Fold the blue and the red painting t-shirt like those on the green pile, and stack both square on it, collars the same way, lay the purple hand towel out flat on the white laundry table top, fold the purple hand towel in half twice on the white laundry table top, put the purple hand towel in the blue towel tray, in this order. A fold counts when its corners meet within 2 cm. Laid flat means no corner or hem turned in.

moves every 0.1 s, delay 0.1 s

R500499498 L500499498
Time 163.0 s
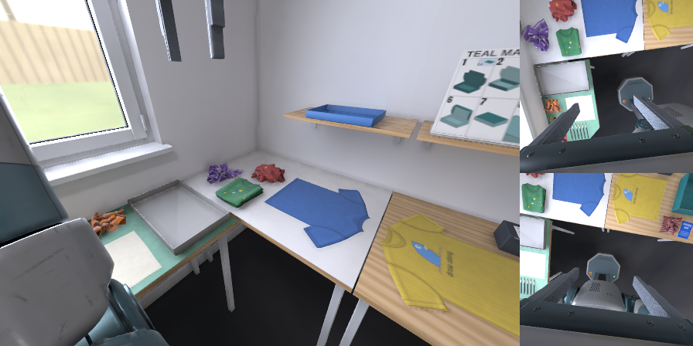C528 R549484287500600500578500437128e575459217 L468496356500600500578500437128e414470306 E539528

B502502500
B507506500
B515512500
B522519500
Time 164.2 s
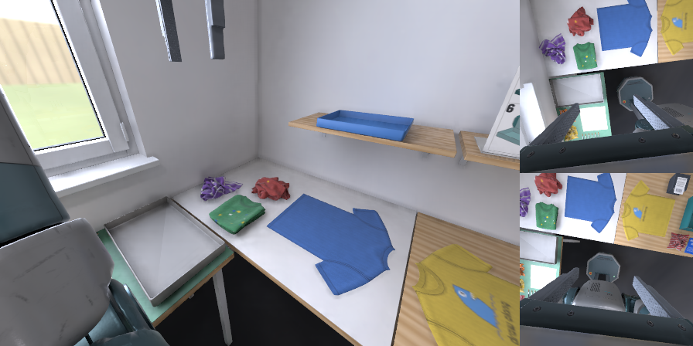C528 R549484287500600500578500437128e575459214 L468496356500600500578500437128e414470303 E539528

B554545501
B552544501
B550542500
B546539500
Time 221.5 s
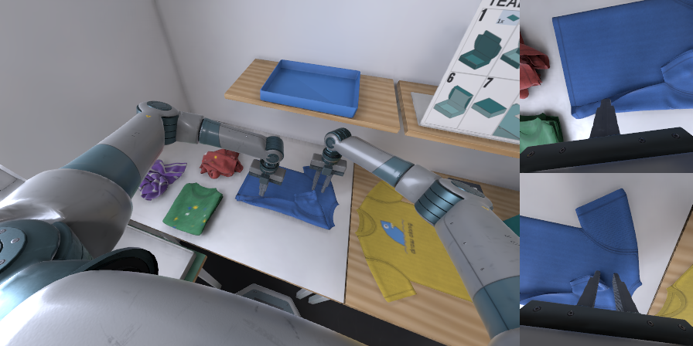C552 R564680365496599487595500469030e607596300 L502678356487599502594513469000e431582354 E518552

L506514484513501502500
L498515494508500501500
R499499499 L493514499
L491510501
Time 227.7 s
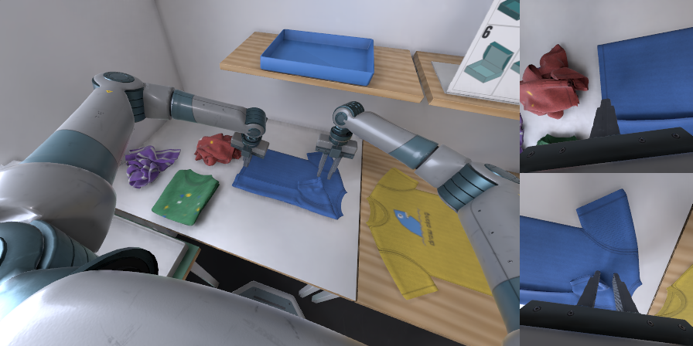C552 R564654365496599487595500469030e614583302 L485655381484597520593521471000e416563355 E518552

hold
hold
hold
R502501503501500500503 L503499503500500499534
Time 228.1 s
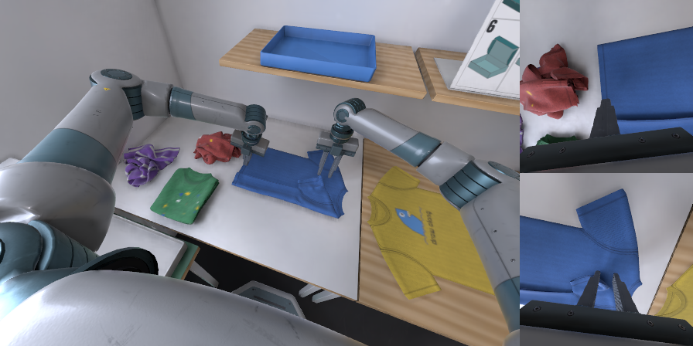C552 R564653365496599487595500469030e614582302 L485654381484597520593521471000e415562355 E518552

R503501509503500499503 L505499507500501497500
R505502515505500499500 L508500512499501495500
R506502521506500498500 L509500515499501494500
R508503527507500497500 L512500520499500493500
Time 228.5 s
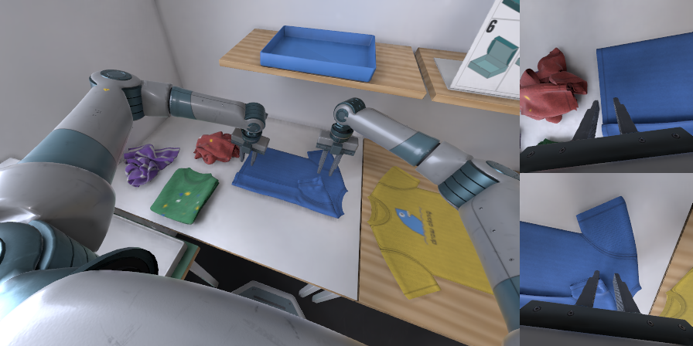C552 R565653368497599490595500469033e613582303 L486654384488597519594518470034e415562355 E518552

R509503533509500497500 L514500525499501491500
R511504539511500496500 L517501530498501490500
R513505544513500496500 L518502533498501489500
R513505546512500496500 L520503535499501490500
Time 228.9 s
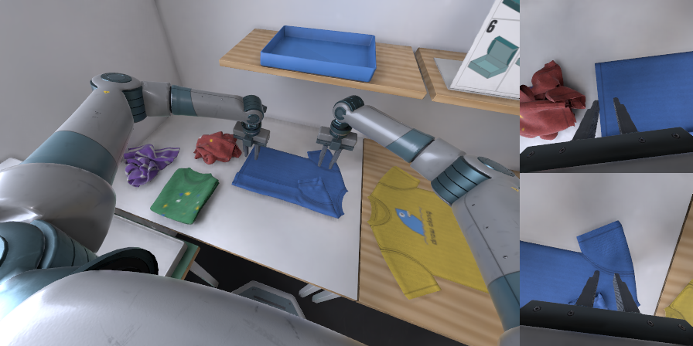C552 R569655380500600500595500469033e610582305 L491654392497598517595508469034e415564354 E518552

R514505546511500496500 L518503536500500493500e519508504
R513505543509500497500 L516504534500500496500e524506505
R512505539507500498500 L514505531e527506505
R510504533505500498500 L512505526e525506504
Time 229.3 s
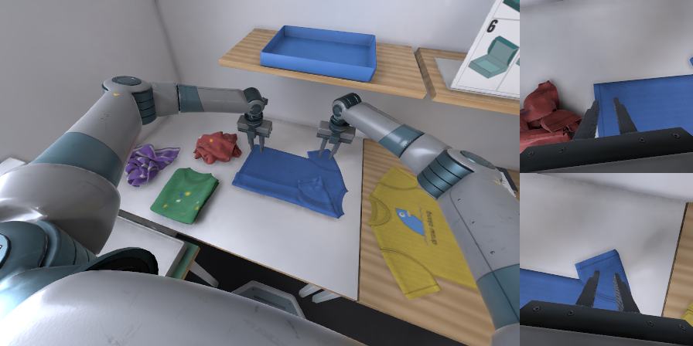C552 R573657395504599511595500469033e604581308 L497656404505599516595500468034e420566355 E518552

R508502527504500499500 L510505521
R506501521504500499500 L507504516
R505500515 L506503512
R503500509 L503501507
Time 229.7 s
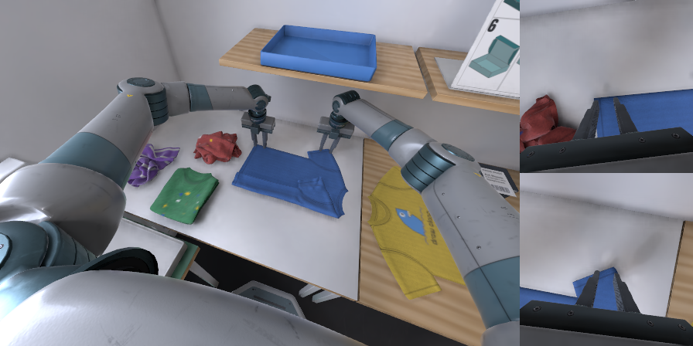C552 R575658405505599515595500469033e595580312 L500658412505599516595500468034e427567356 E518552

hold
L501499500
R500499498
hold
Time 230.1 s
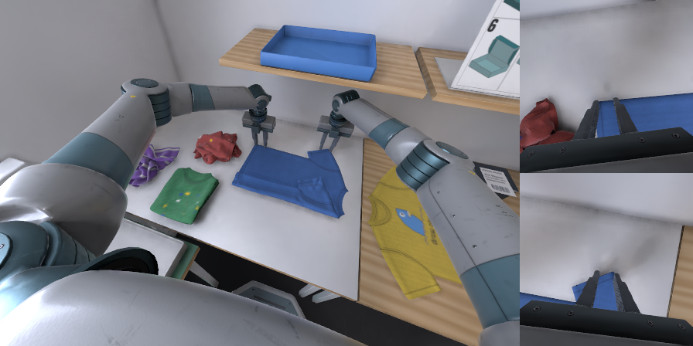C552 R576658407505599516595500469033e593580313 L501658413505599516595500468034e428568356 E518552

hold
R500501497 L500500499
R500502497 L500502499
R500503496 L500503498501500500500
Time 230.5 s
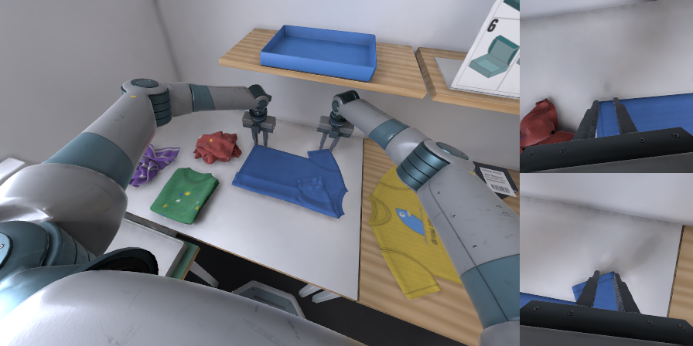C552 R576659406505599516595500469033e593580313 L501658413505599516595500468034e429568357 E518552

R500503496501501499500 L500503498
R500502496 L500502498
hold
R500500498500500500500
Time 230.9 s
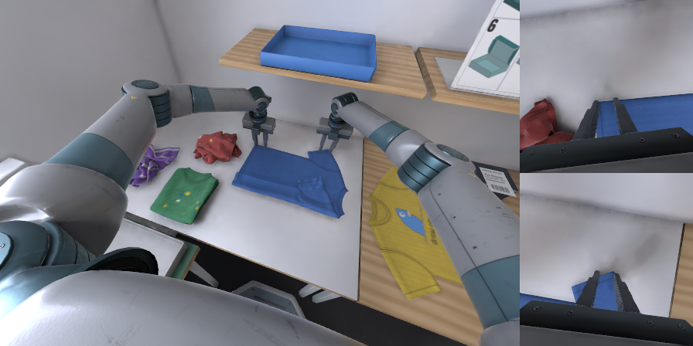C552 R576660406506598517595500468033e594581312 L501660413506598517595500469034e428569356 E518552

R500500498
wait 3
R500501498 L501501499
hold
R500502498 L500502499
R500502498500500500495 L500502499500500500494
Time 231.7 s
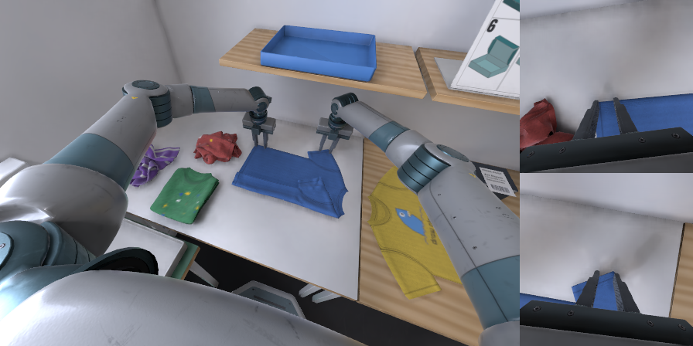C552 R576660406506598517595500468033e594581313 L501660414505598517595500468034e429569357 E518552

L501502498
hold
R500502499500500500497
hold
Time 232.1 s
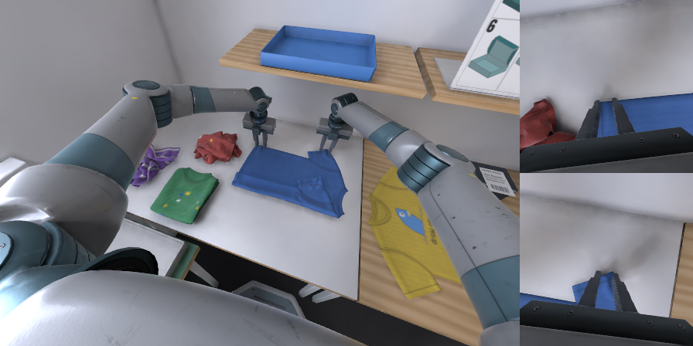C552 R576660406506598517595500468025e594581313 L501660414505598517595500468028e429569357 E518552

hold
R500503498500500500497 L501502499500500500495
R500502498
L501503499
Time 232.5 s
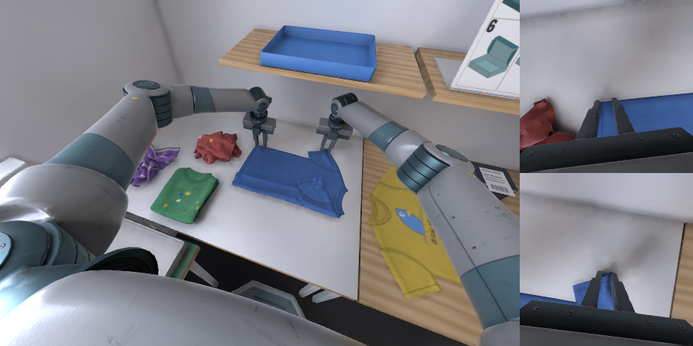C552 R575660406506598517595500468022e594581313 L501660414505598517595500468023e429569357 E518552

hold
L501502499500500500497
hold
R500503498
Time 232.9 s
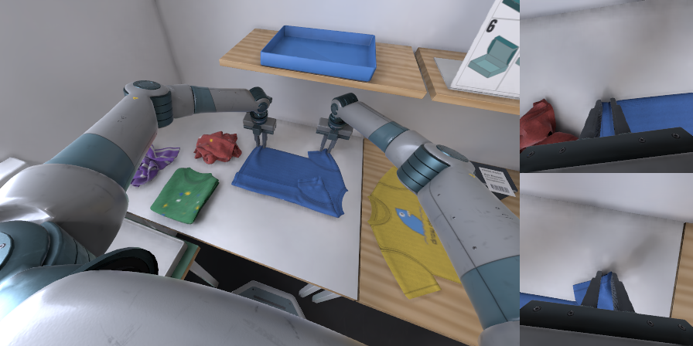C552 R575660406506598517595500468023e594581313 L501660414505598517595500468020e429569357 E518552

hold
hold
R500502498
L500503499500500500503
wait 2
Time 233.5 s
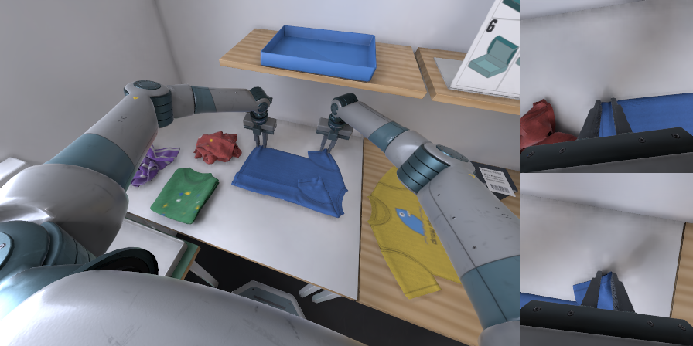C552 R575660406506598517595500468023e594581313 L501660414505598517595501468023e429569357 E518552

L500502499500500500497
R500503498
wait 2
R500502498
hold
L499503499500500500503
hold
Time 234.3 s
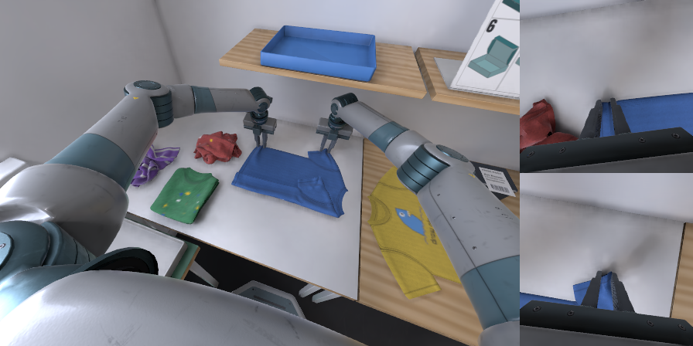C552 R575660406506598517595500468022e594581313 L501660414505598517595501468020e430569357 E518552

L499502499
R500503498 L499502499500500500497
hold
L499503499
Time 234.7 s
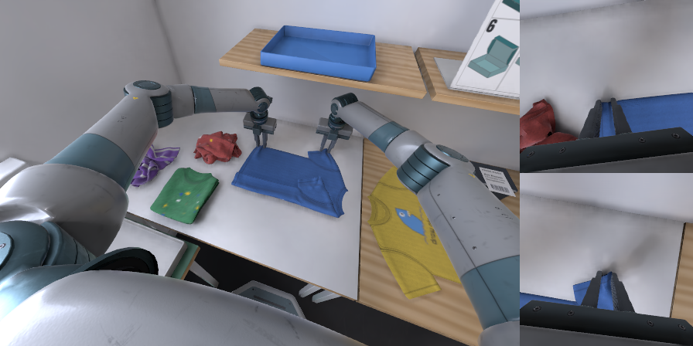C552 R575660406506598517595500468022e594581313 L501660414505598517595500468020e429569357 E518552

R500502498
hold
hold
R500503498 L499502499500500500503
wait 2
R500502498 L500503499500500500497
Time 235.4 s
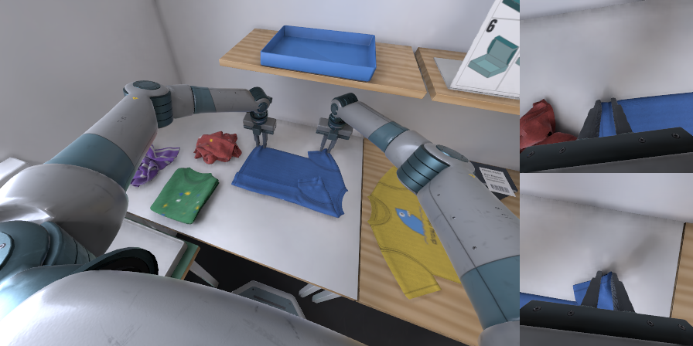C552 R575660406506598517595500468022e594581313 L501660414505598517595500468023e429569357 E518552

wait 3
R500503498
L499502499
L499502499500500500503
hold
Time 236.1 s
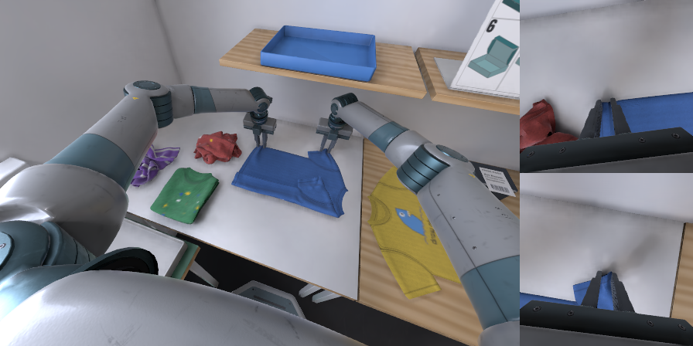C552 R575660406506598517595500468022e594581313 L501660414505598517595500468020e429569357 E518552

R500502498 L500503499500500500497
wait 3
R500503498 L499502499
hold
L499502499500499500503
L500503499
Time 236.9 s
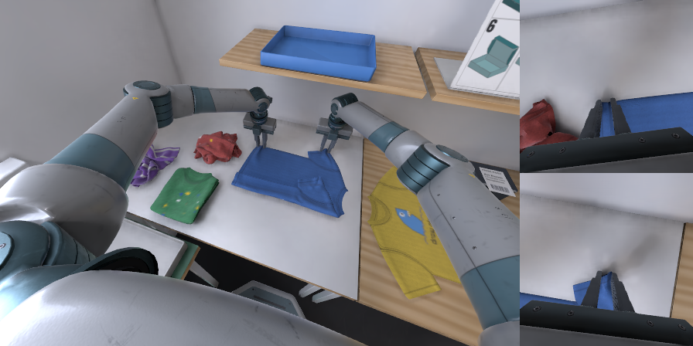C552 R575660406506598517595500468022e594581313 L501660414506598517595500468021e429569357 E518552

R500502498
L500502499500500500497
hold
R500503498499500500494 L500503499500500500496
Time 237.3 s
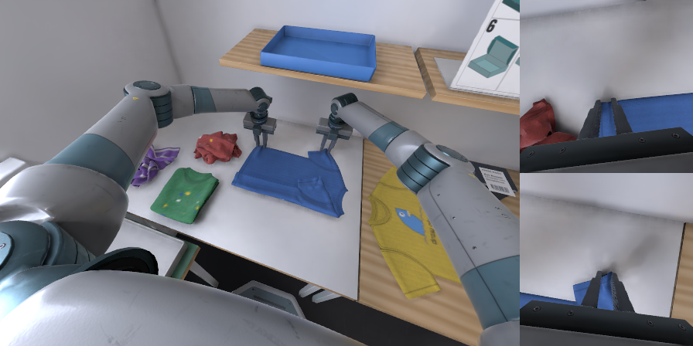C552 R575660406506598517595500468022e594581313 L501660414505598517595500469021e429569357 E518552

hold
L500502499
R500502499
R500502499500500500495 L501503499500500500495
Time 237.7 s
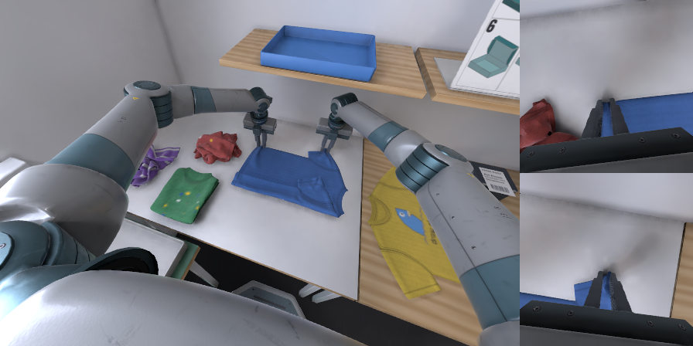C552 R575660406506598517595500468017e593581313 L501660414505598517595500468017e429569357 E518552

hold
L501502498500500500497
hold
R500503498
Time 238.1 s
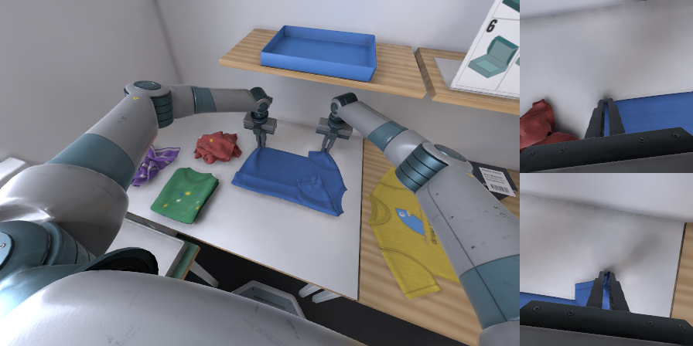C552 R575660406506598517595500468012e593581313 L502660414505598517595500468009e430569357 E518552

L500503499
R500502498
hold
L500502499500500500505
R500503499
hold
L500503499
R500502498 L500503499500500500505
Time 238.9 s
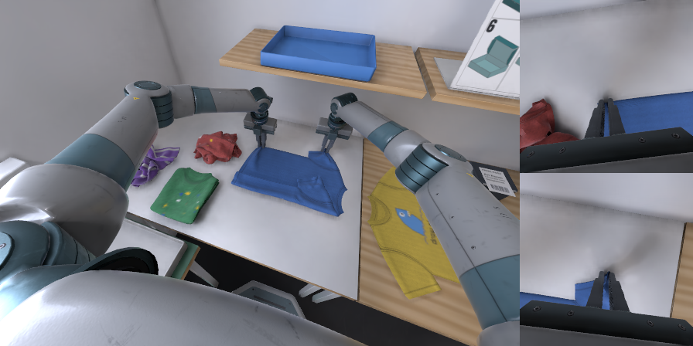C552 R575660406506598517595500468012e593581313 L502660413505598517595500468009e430569357 E518552

L500503499500500500505
L500502499500500500497
hold
R500503498
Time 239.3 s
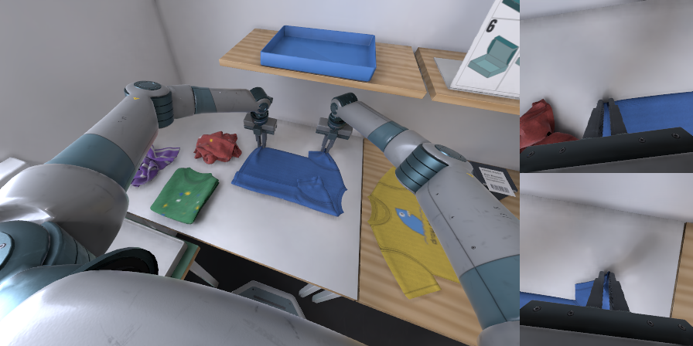C552 R575660406506598517595500468012e593581313 L502660413505598517595500468011e430570357 E518552

L499503499
hold
L499502499
R500502499
hold
L499503499
R500503498
hold
R500502498
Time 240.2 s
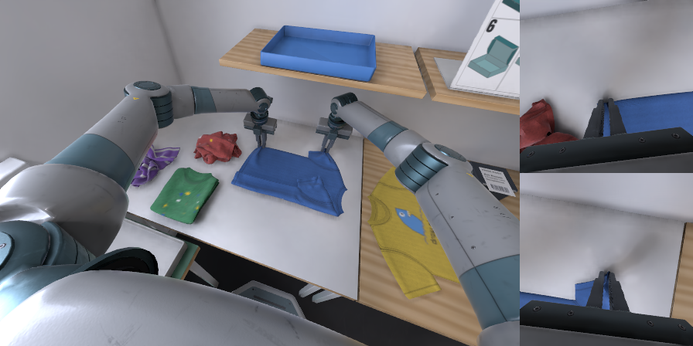C552 R575660406506598517595500468012e593581313 L502660413505598517595500468011e429570357 E518552

hold
L499502499
hold
R500503498
L499503499
hold
R500502498
hold
L499502499
R500503499
hold
L499503499
R500502498
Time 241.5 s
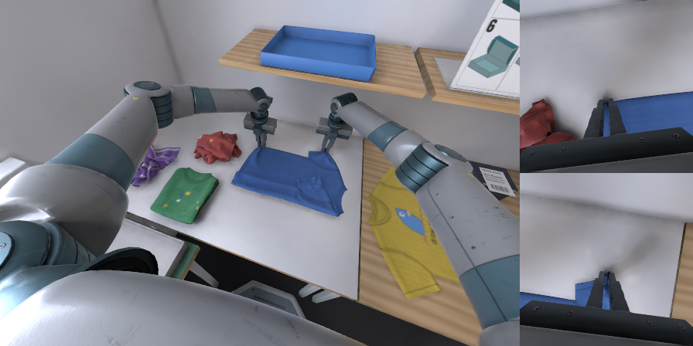C552 R575660406506598517595500468012e593581313 L502660413505598517595500468011e429570357 E518552

hold
hold
hold
R500503498 L499502499
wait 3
L500503499
R500502498
hold
hold
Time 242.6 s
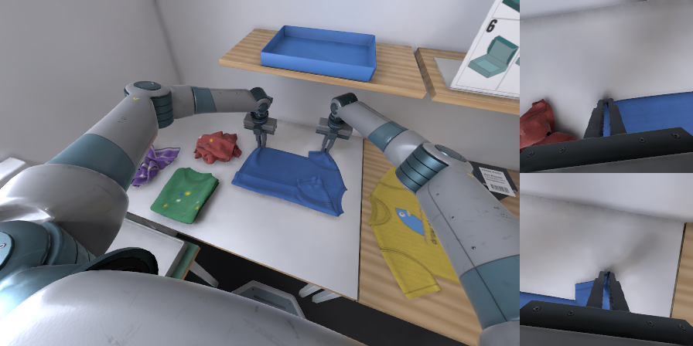C552 R575660406506598517595500468012e593581313 L502660413505598517595500468011e430570357 E518552

R500503499500500500497 L500502499499500500497
R500503499500500500497 L500502499499500500497
R500503499500500500497 L500503499500500500497
hold
R500502498
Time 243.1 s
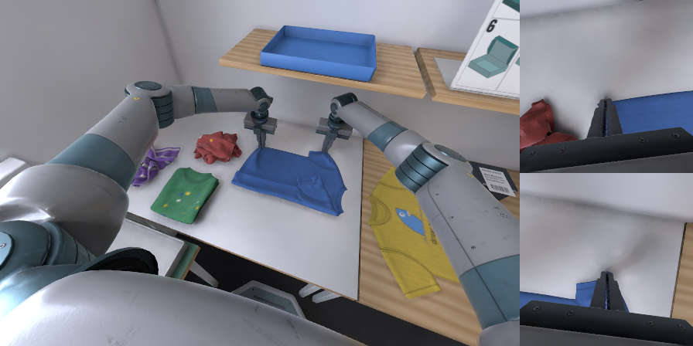C552 R575660406506598517595500468004e593581313 L502660413505598517595500468004e430570357 E518552

L500502498
R500503498 L501502498
L501503498500500500490
hold
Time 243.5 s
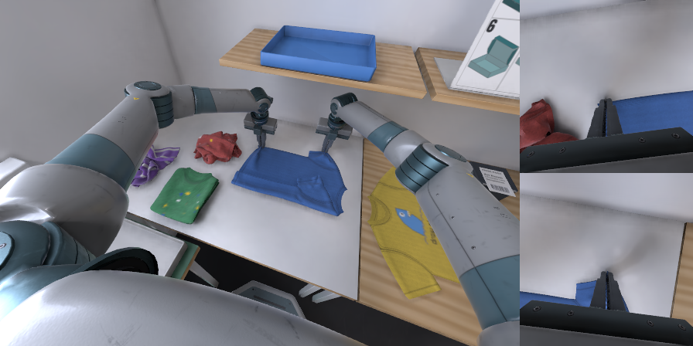C552 R575660406506598517595500468004e593581313 L502660413505598517595500468003e430570357 E518552

L500502499
hold
L500503499
R500502498
hold
hold
R500503498
L500502499
hold
hold
L500503499
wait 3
L500502499
hold
hold
L500503499
R500502498
hold
hold
R500503498 L500502499
hold
hold
L500503499
hold
hold
L500502499
hold
L500503499
hold
hold
R500502498 L500502499
hold
R500503498
L500503499
hold
hold
L500502499
hold
L500503499
hold
R500502498
L500502499
R500503498
hold
L500503499
hold
hold
R500496499505500498500 L500499498503500498500
R500490498511500496500 L500495498507500497500
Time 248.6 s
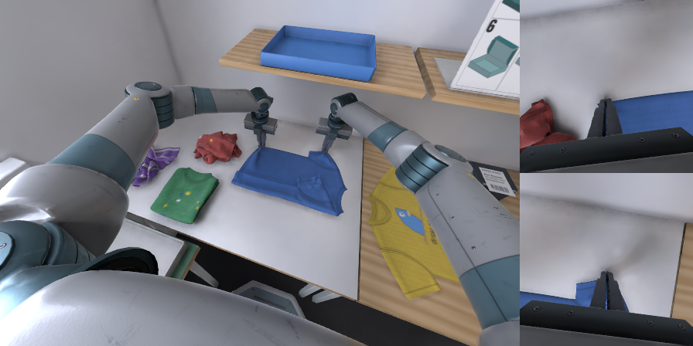C552 R575660406506598517595500468004e593581313 L502660413505598517595500468003e430570357 E518552

R500485497514500495500 L500493498510500497500
R499483494513499496500 L500491498510500497500
R498482493512499496500 L499490497509500497500
R497483492510499497500 L499490497509500496500
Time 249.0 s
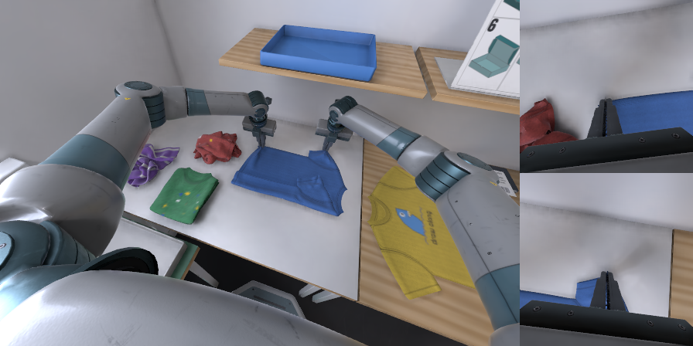C552 R575655405511594531595500468004e603582308 L502658413508596527595501468003e424569356 E518552

R496482491509500497500 L498491496509500497500
R497481490509500497500 L498491495508500497500
R496480487509500497500 L498490494508500497500
R495480484508500498500e517496491 L498489493508500497500
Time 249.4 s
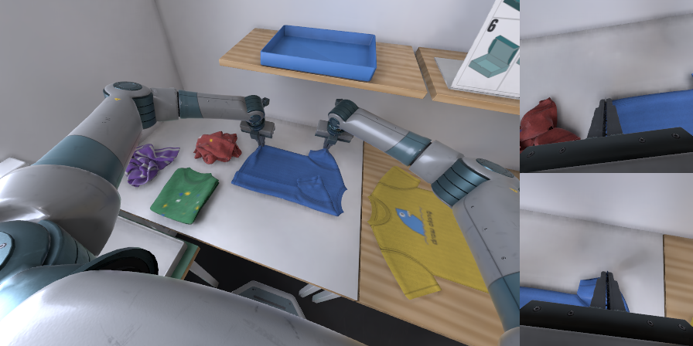C552 R574650403514590542595499468004e611582304 L501655412512592536595500468003e419569354 E518552

R494480481507500498500 L498489492508500497500
R493480478507500498500 L497489490508500497500e488497497
R492481474507500497500 L497490489507500497500e487499496
R491482471507500498500 L496490488507500498500e488500496
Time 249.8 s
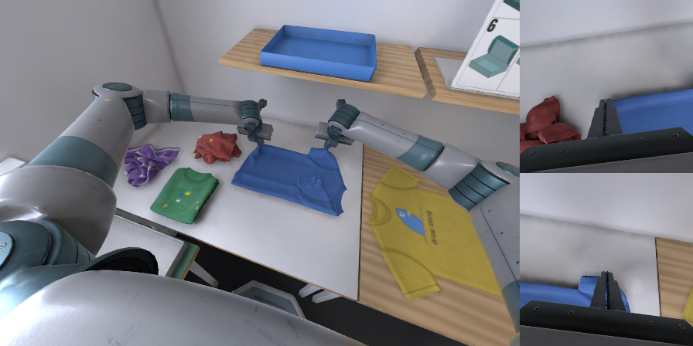C552 R572643397517585550595500468004e617581301 L501652409515588545595500468003e413569353 E518552

R490483467507500498500 L495491486507500498500e487503495
R488485464507500498500 L495491485507500498500
R487488462506500497500 L495492484507500497500
R486491460506500497500 L495493484507500497500
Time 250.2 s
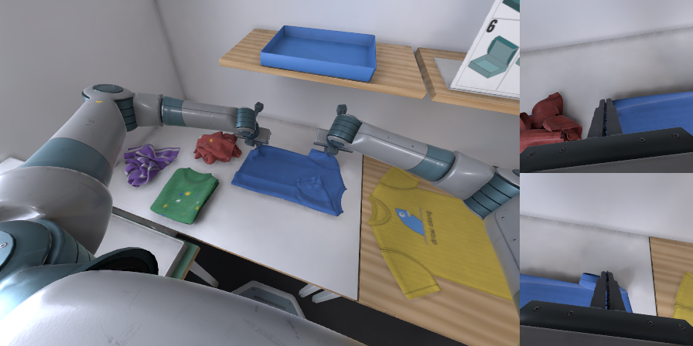C552 R568638386519580557595500469004e622582296 L499649405517584552595500468003e408569351 E518552

R487494460506500498500 L494495484507499497500
R487497460506500498500e506510491 L494497484507499498500
R487501460506500498500e503512492 L494499483507500498500
R488504462506500498500e501513493 L494500484508500498500
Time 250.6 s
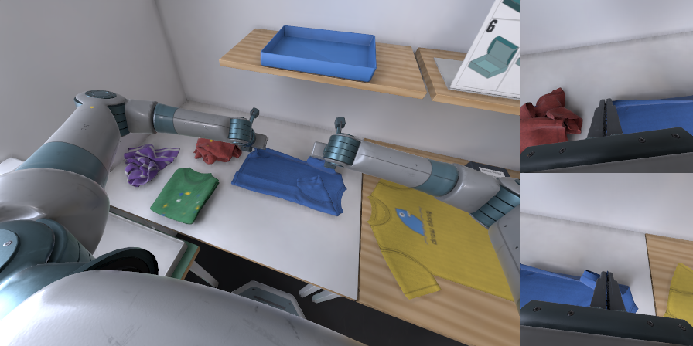C552 R564636373521575563595500469004e625585293 L497648400520579559595500469003e403571349 E518552

R488507464506500498500e499516493 L495502485507500498500
R489510467506500498500e497518493 L496503486507500498500
R490512470506500498500e496519493 L496504488507500498500
R492514473506500498500 L496504489507500497500
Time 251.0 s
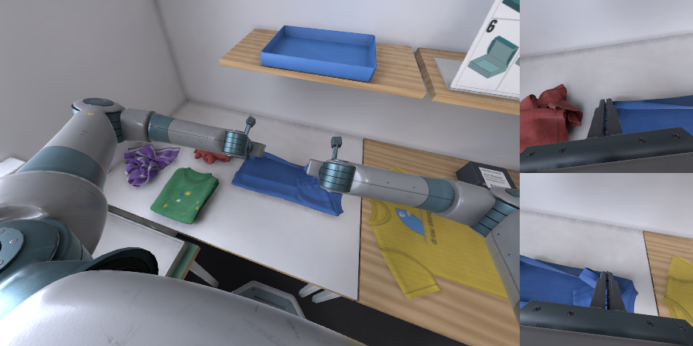C552 R560639361522570568595500469004e626590290 L495649395521573565595500468003e400575347 E518552

R493514477506500498500 L497505490507500497500
R494515480505500498500 L497505491507500497500
R495515484505500497500 L498506492507500498500
R496516486505500498500 L498505494507500498500
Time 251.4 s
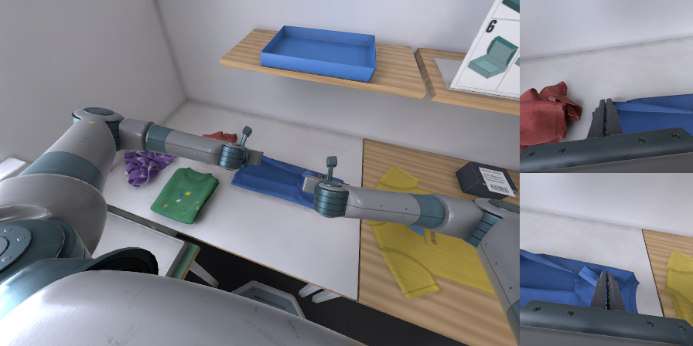C552 R557644354524565572595500469004e624597288 L494651392524567570595499468003e397580344 E518552

R497515489506500498500 L499506495507500498500
R498514491506500498500e496513495 L499505496507500498500e500511496
R498513493506500498500e495511496 L499505496507500498500
R499513494505500498500e496510496 L499504497507500498500
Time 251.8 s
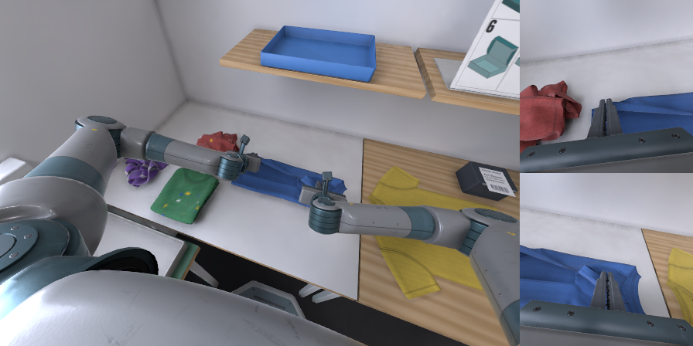C552 R556649351525559576595500469004e623602285 L494653391525561575595500468003e396584342 E518552

R499513495505500498500e496511495 L500505498506499498500
R499511496505500498500 L500505498506500498500
R499507497504500499500 L500502498505500498500
L500501498503500499500
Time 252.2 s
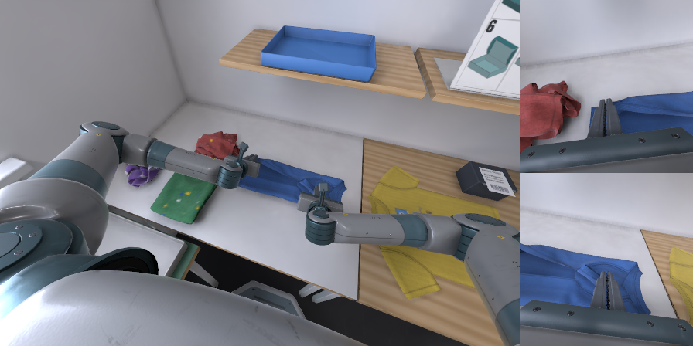C552 R556653349527554580595499469004e621606284 L494655391526555579595500469003e396588341 E518552

R500501499
hold
hold
hold
hold
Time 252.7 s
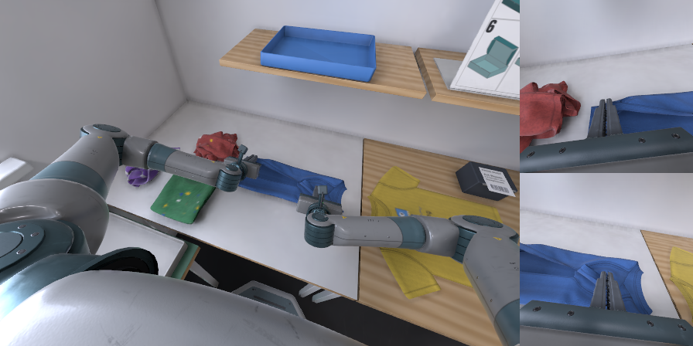C552 R556654349527553580595500469004e621607283 L494655390527553580595500469003e396589340 E518552

R501494501 L500496500
R502490503 L501494501
R503487507 L501493504
R504489510 L501494506
R504495510 L500497507
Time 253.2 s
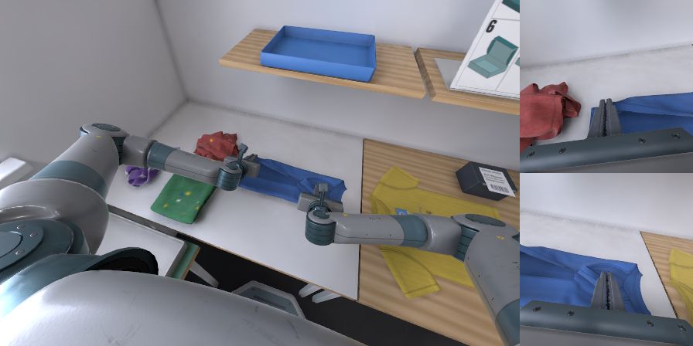C552 R556652350527553580595500469004e621606284 L494654391527553580595500469003e396589340 E518552

R504502509 L500500506
R503508504e500500500 L500503502
R501511500e499502499 L500504500
R500508497 L500503498
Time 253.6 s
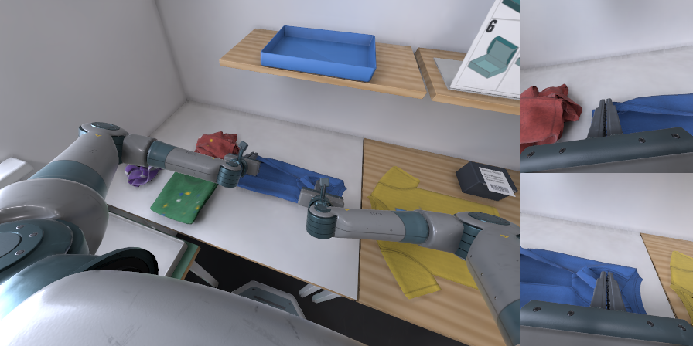C552 R557652354527553580595500469004e622605284 L494654393527553580595500469003e396588340 E518552

hold
R500501498
L500500499
hold
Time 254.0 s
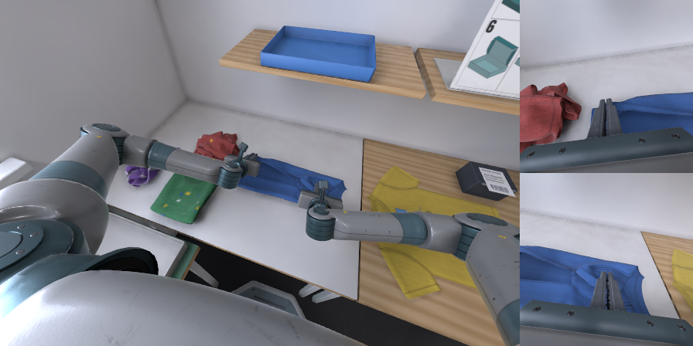C552 R557654353527553580595500469004e622605284 L494655393527553580595500469003e396589340 E518552

hold
R500499499500500500509 L500499499500500500510
L500499499500500500509
hold
hold
